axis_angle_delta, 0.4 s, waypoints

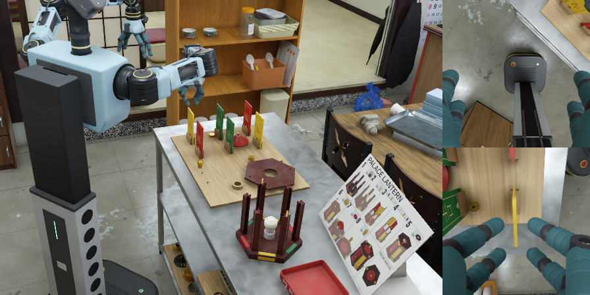R 566 -104 222, -1 1 -100, -75 66 1, 23, tips 19 -20 131, 19 19 131, -19 19 131, -19 -19 131. L 441 94 442, 0 0 -100, 0 -100 0, 112, tips 19 66 131, 19 -66 131, -19 -66 131, -19 66 131. Base. Camera -1039 -1109 1126, 76 40 -52, 49 -87 5

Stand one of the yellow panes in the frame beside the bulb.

right position: 0.5 0.4 -2.0; rotation: -0.15 -0.44 0.88 1.4; gripper: 2.2; index: 0.0 0.0 0.0; middle: 0.0 0.0 0.0; ring: 0.0 0.0 0.0
left position: -0.1 -0.1 0.0; rotation: 0.48 0.87 0.06 0.1
base: 0.0 0.0 0.0
